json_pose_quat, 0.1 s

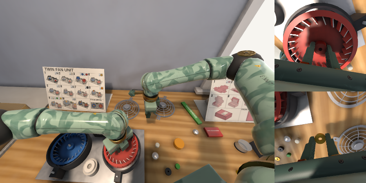R 418 -186 941, 0 1 -100, 95 -31 0, 27. L 322 -14 884, -1 0 -100, 38 -92 0, 27. Base. Camera 144 -28 1383, 70 -25 -67, -34 -94 0
{"right": {"position": [0.418, -0.186, 0.941], "rotation": [0.002, -0.810, -0.587, -0.004], "gripper": 0.027}, "left": {"position": [0.322, -0.014, 0.884], "rotation": [0.002, 0.981, 0.194, -0.003], "gripper": 0.027}, "base": [0.000, 0.000, 0.000]}

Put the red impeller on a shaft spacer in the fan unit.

{"right": {"gripper": 0.017}, "left": {"position": [0.322, -0.014, 0.879], "gripper": 0.017}}
